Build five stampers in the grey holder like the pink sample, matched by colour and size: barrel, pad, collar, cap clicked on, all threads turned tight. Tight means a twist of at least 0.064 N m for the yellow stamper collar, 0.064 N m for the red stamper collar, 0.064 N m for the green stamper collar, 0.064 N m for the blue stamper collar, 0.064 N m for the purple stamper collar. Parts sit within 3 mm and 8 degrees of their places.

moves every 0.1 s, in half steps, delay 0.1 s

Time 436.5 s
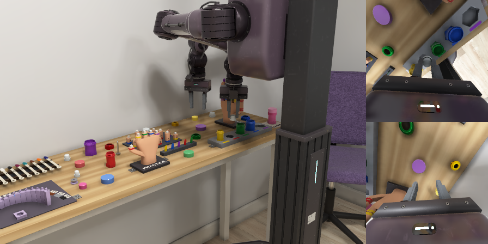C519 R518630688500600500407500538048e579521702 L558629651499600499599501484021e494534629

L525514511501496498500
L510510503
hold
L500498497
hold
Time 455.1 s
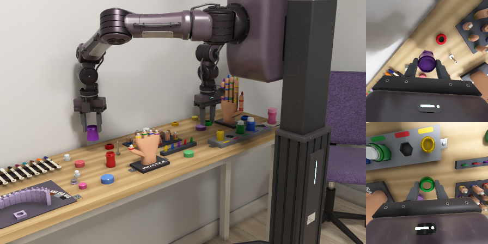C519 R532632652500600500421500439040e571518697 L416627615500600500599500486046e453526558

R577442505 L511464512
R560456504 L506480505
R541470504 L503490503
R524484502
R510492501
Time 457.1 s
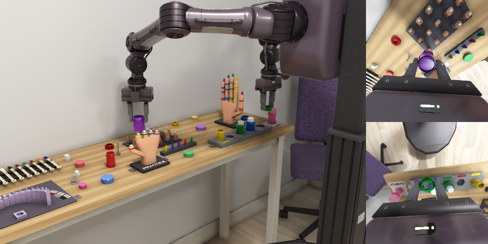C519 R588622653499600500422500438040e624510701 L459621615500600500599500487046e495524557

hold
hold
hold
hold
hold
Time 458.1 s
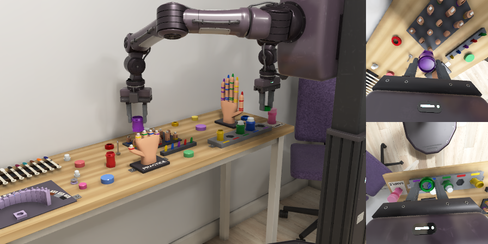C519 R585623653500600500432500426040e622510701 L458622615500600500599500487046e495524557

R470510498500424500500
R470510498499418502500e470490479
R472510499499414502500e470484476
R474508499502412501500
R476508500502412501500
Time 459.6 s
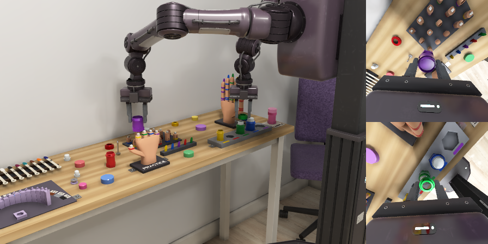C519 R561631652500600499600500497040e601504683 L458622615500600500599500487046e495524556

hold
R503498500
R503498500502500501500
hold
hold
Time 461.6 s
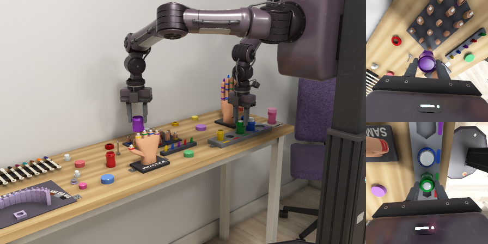C519 R561637652500600500546500411039e605523692 L458622615500600500599500487046e495524556

R504502498500608500500
R504502498500608500500e511532509
R504502498498608499500
R504502498500608500500
R504502498500608500500
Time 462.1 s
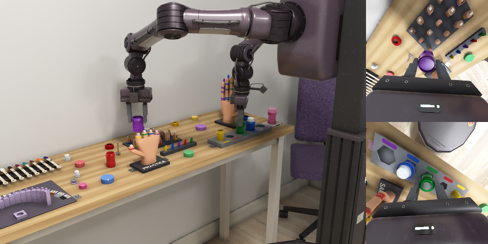C519 R561638652500600501457500410039e609532695 L458622615500600500599500487046e495524556

R504502498500608500500e512532505
R504502498500608500500e504520501
R504502498500606500500
R504502498500606500500
R504502498499608502500e508528499
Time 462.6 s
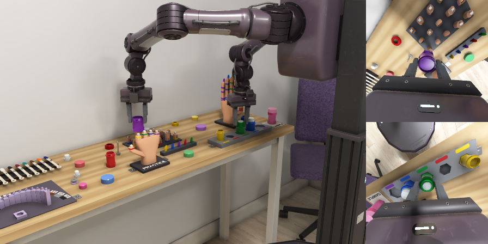C519 R561638652500600501401500489039e612540696 L458622615500600500599500487046e495524556

R504502498497608500500e501510498
R504502498498608499500e497500497
R504502498500608500500e501510498
R504502498500606500500e497502497
R504502498500606500500e498504499
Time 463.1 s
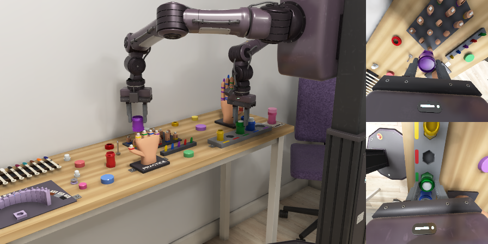C519 R561638652500600501439500579039e613541696 L458622615500600500599500487046e495524556

R504502498500606500500e498502499
R504502498498604499500e497502497
R504502498498588499500
R504502498500568500500e500500500
R504502498500538500500e496490499
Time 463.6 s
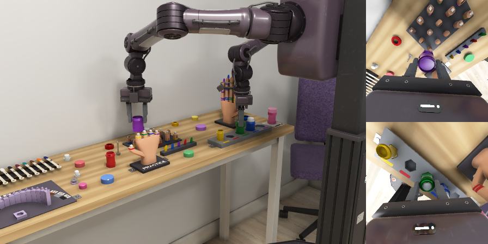C519 R561638652500600500524500597039e613541696 L458622615500600500599500487046e495524556

R504502498500512500500
R504502498500502500500
hold
R503498500
hold
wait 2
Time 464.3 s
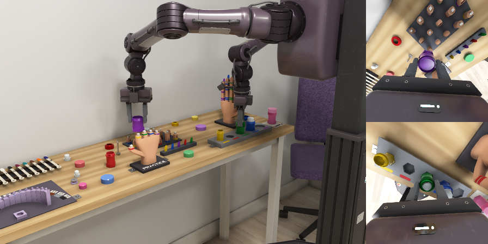C519 R561638652501600500527500596039e613541696 L458622615500600500599500487046e495524557

R503500500500502500510
R503502500500500500507
R504502498500480500500
R504502498500454500500
R504502498500424500500
R501498498499402502500e484468494
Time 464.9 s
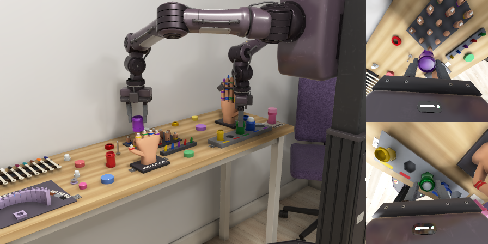C519 R561638652501600500494500600046e612539696 L458622615500600500599500487046e495524557

R502498501500394500500
R502498501500394500500
R503498500500392500500
R503498500500392500500e485466490
R503498500500394500500
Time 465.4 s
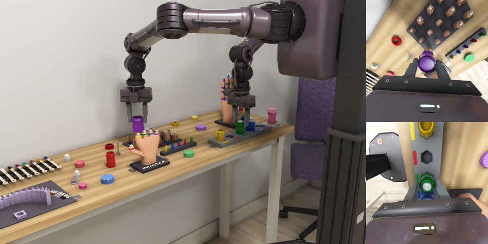C519 R561638652501600500412500547046e608530694 L458622615500600500599500487046e495524557

R503498500499394502500e483466485
R503500500499392502500
R503498500500392500500
R501498498500392500500e479462476
R501498498500394500500
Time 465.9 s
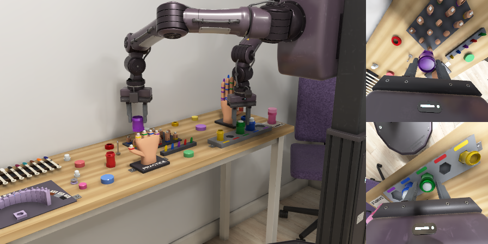C519 R561638652500600500409500458046e603519689 L458622615500600500599500487046e495524557

R503498500500394500500
R503498500499392502500e491480486
R503500500499392502500e495490493
R504500501500394500500e497500497
R503498500500394500500e502508504
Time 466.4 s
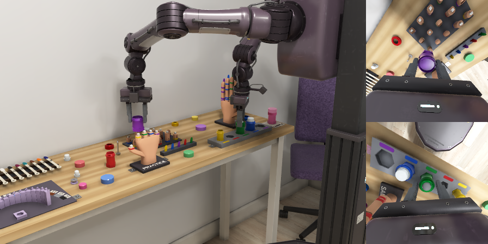C519 R561638652500600500489500401046e601514686 L458622615500600500599500487046e495524557

R501498498500396500500
R503500500500406500500e498502499
R503498500499422502488
R503498500499450502500
R502498501500480500500e502508504
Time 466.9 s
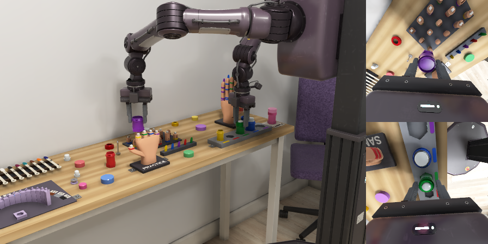C519 R561638652500600499568500427046e600513685 L458622615500600500599500487046e495524557

R503500500500516500500e510528516
R503500500500548500500
R503500500500582500500
R503500500500606500500
R503500500500614500500
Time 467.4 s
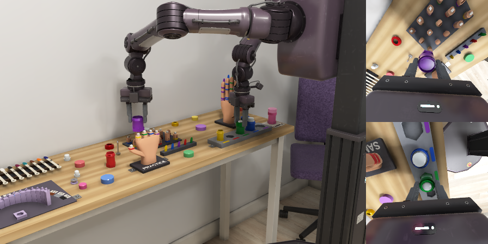C519 R561638652500600500522500403040e604521691 L458622615500600500599500487046e495524557

R503500500500616500500
R503500500500616500500
R503500500500616500500e513540509
R503500500500616500500
R503500500500616500500
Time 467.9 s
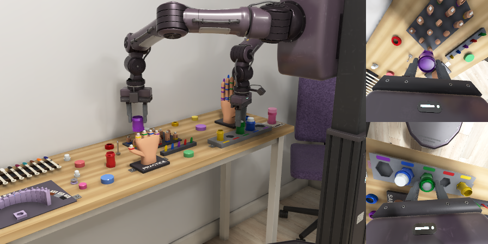C519 R561638652500600500430500428040e610532695 L458621615500600500599500487046e495523557

R504500498501616498500e506530502
R503500500501616498500e500516500
R506500500500616500500
R506500500500616500500
R506500500500616500500e508526499
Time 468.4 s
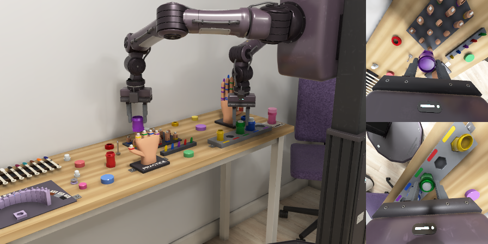C519 R561638652500600501409499541040e613540696 L458622615500600500599500487046e495524556

R504500498498616499500e497500497
R504500498498616499500e497500497
R504500498498616499500e497502497
R504500498498616499500e498504499
R504500498500614500500
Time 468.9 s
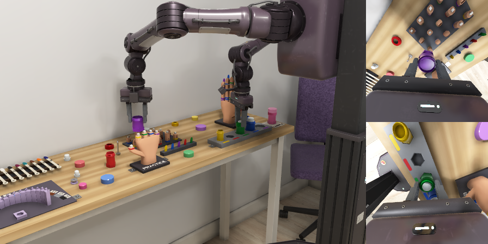C519 R561638652500600500486500599040e613541696 L458622615500600500599500487046e495524557

R504500498500602500500
R504500498499582502500e507520498
R503500500500548500500
R503500500500516500500
hold
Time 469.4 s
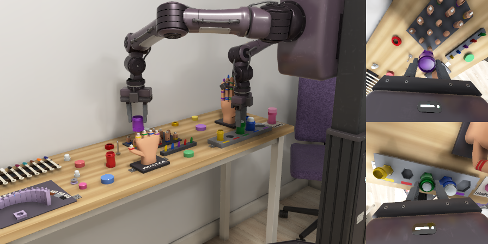C519 R561638652500600500555500584040e615545696 L458622615500600500599500487046e495524557

hold
R503500500500502500510
R503500500500500500507
R503500500500478500500
R503500500500452500500
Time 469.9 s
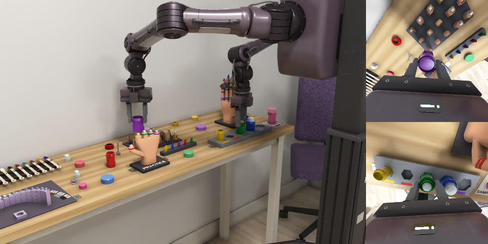C519 R561639652500600500545500589050e614545696 L458622615500600500599500487046e495524557

R501498498500424500500
R501498498500402500500e486472498
R501498498500392500500
R503498500500390500500
R503498500500390500500e486466495
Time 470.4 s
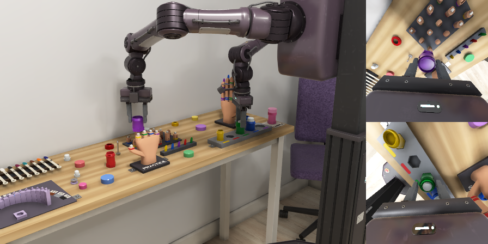C519 R561639652500600501462500593047e611539696 L458622615500600500599500487046e495524556

R503498500500390500500
R503498500500390500500
R503498500500390500500e482462490
R503498500498390499500
R503498500500390500500
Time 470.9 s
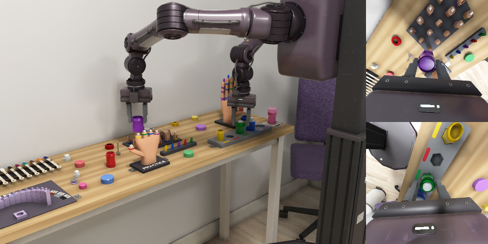C519 R561638652501600501401500513047e607528693 L458622615500600500599500487046e495524556

R501498498499390502500
R503498500500392500500e480464480
R503498500500392500500
R503498500500390500500
R503498500500390500500e480462474
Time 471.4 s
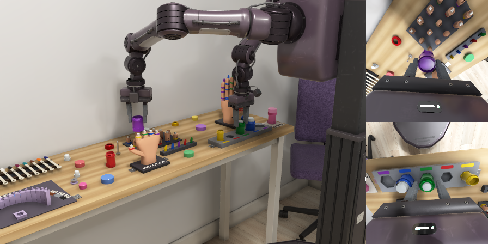C519 R561638652500600500448500415047e603519689 L458622615500600500599500487046e495524556

R503498500500390500500e481466476
R502498501499390502500e491486486
R503500500499392502500e500502500
R503498500500404500500e498500499
R503498500500422500488e502508504
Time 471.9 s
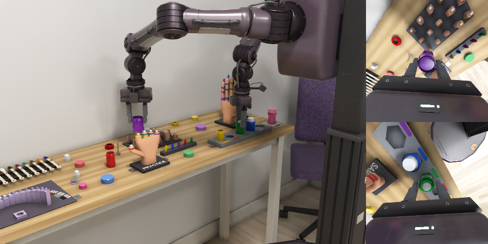C519 R561638652500600500535500406047e601514685 L458622615500600500599500487046e495524557

R503498500500450500500
R503500500500480500500
R503498500500514500500
R501500498500544500500
R501500498500576500500
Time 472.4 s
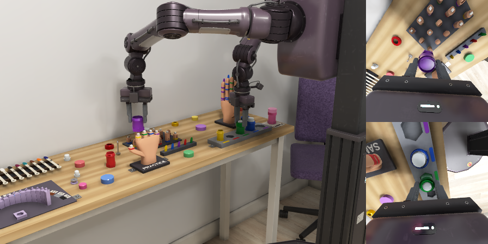C519 R561638652500600500535500406039e602516687 L458622615500600500599500487046e495524557

R503500500500598500500
R503500500499606502500
R503500500502608501500
R503500500500608500500
R503500500500608500500e514534512
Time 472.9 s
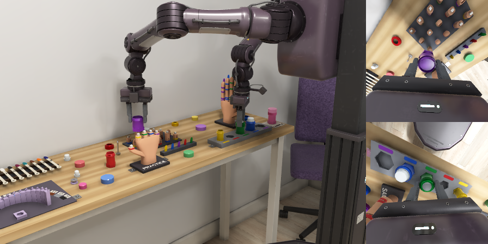C519 R561638652500600500438500421039e607527693 L458622615500600500599500487046e495524557

R503500500500610500500
R503500500500610500500
R504500501500608500500
R504500501500608500500e510532504
R504498498501608498500
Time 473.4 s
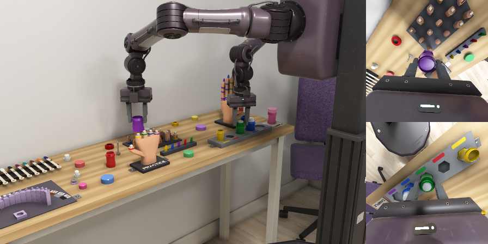C519 R561638652500600500401500514039e611536696 L458622615500600500599500487046e495524557

R504498498501606498500
R504500498500594500500
R504500498497576500500e507518501
R504498498498544499500
hold
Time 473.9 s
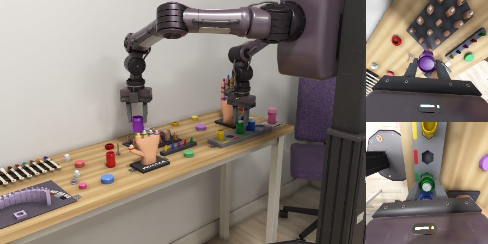C519 R561638652500600501430500572039e613542696 L458622615500600500599500487046e495524556

R504498498500502500500
hold
hold
R504500498498518499500e493486499
R504500498498536499500
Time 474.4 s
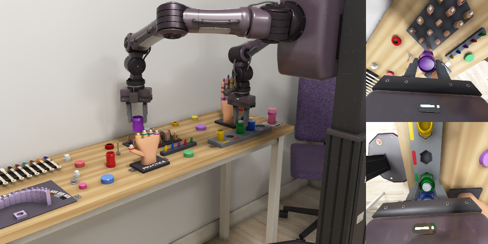C519 R561638652500600501438500579039e612541696 L458622615500600500599500487046e495524556

R504500498500546500500
R504500498500552500500e501510498
R504500498497554500500e503506500
R504500498499554502500e494492498
R503498500500478500500e495502496
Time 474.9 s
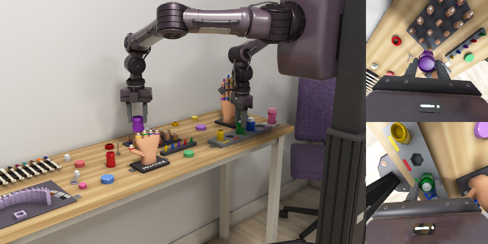C519 R561639652500600501474499597040e613541696 L458622615500600500599500487046e495524556

R503498500501456498494
hold
hold
hold
R503498500500530500500e496494499
R503498500500558500500e496492499
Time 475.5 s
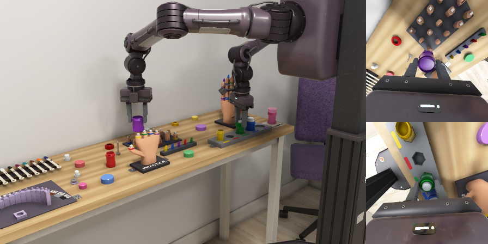C519 R561638652501600501468499595040e612541696 L458622615500600500599500487046e495524557

R501498498500568500500
R501498498500566500510e498502499
R503498500500540500510
R503498500500514500500
hold
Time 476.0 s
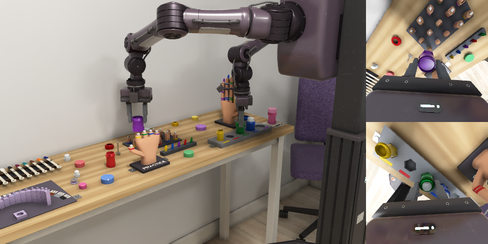C519 R561638652501600501510499599040e612541696 L458622615500600500599500487046e495524556

hold
hold
R503496500 L507496501
R503478500 L525496508
R509458502500498503515e503466508 L547496520
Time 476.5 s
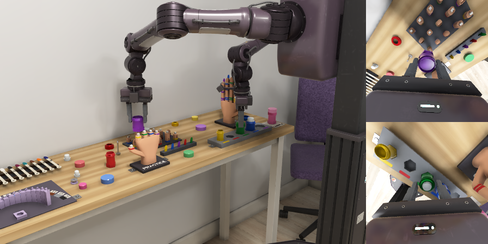C519 R561638652501600500511499599049e612541696 L459621615500600500599500487046e495524556

R532454512500494503500e518446521 L576496532
R558460525500490500500e537442530 L599494545500502500500
R589474538498484499500e566454540 L612494551
R607488548500478500500 L617494552500502500500
R601498551500476500500 L618496550e498500541
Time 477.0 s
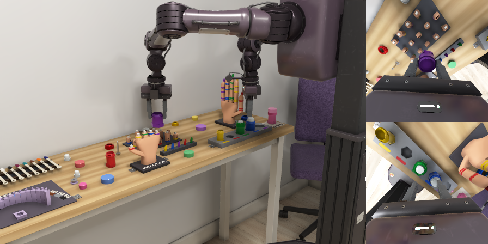C519 R579628660500600501498499600064e628528705 L486621627500600500599500486046e495524559

R583500554498478499500 L617492552501502498500e501496551
R556508560498480499500e586502520 L615496551501504498500e504500562
R530512569500480500500 L615498551e508504573
R497516582500478500500 L617496552498502499500
R469520593500474500500 L615496551500502500500
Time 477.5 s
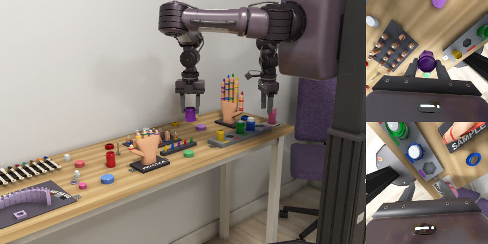C519 R592630676500600500480500598064e648526710 L515620641500600500599500484046e496524577

R450524600500470500500 L615496551500502500500e529492594
R439524603500468500500 L615494551501504498500e538480597
R436524606502470501500 L614494549e552474601
R436522603502472501500 L615494548500502500500e557482595
R436522601502474501500e424516481 L615492551500502500500e566500592
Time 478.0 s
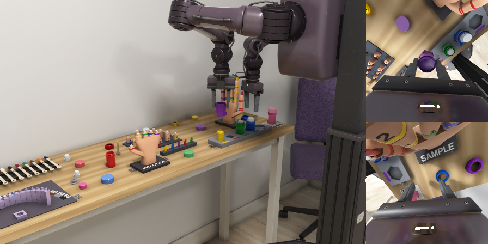C519 R576637705500600499454501589064e638528708 L546619655500600500598500481046e508520603

R440522599501476498500e417518473 L615496548e568500586
R445518587502480501500e419524468 L608498547501502498500e580490578
R456516568502486501500 L601502543e577502567
R469510547502492501500 L587514537501502498500e572518555
R481506528503496500500 L571532528
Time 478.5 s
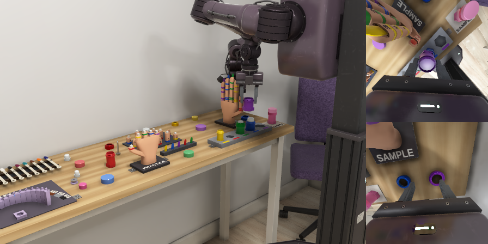C519 R561643730500600499438501578064e619534701 L578620670500600500598500479046e529521624

R489500512 L548550518
R496498502 L530558511502502501500
L514550505
L506534500
L500516497501500498500
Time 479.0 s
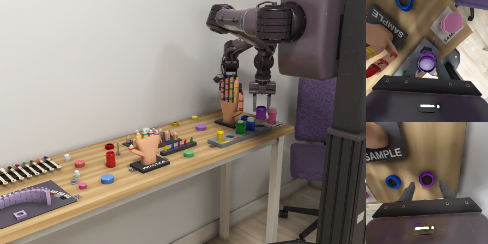C519 R560644732501600500437501578064e616535699 L586633673500600500598500478046e538530629

L500504497
hold
hold
hold
hold
R502496494 L498498496
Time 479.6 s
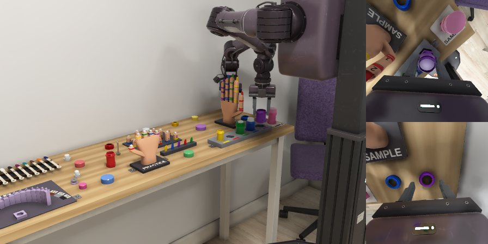C519 R560644732501600500437500578064e616535699 L586634673500600500598500478046e538531629

L497498495
hold
hold
hold
R500510497 L498512499
R498524496 L497524497
